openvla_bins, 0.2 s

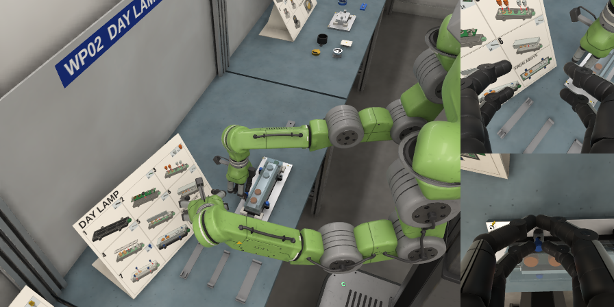R 36 126 1392, 6 67 74, 41 -69 60, 0, tips 18 -6 146, 18 5 146, -18 13 147, -18 -10 147. L -79 135 1149, -17 -10 98, 96 -22 14, 60, tips 18 38 147, 18 -38 147, -18 -38 146, -18 38 146. Base. Camera 1172, -5 -68 -74

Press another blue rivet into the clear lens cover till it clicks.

128 130 130 128 128 128 0 128 128 128 128 128 128 128 128 128 128 128 128 128 128 128 128 128 128 121 128 128 128 128 128 128 128 128 128 128 128 128 128 128 128
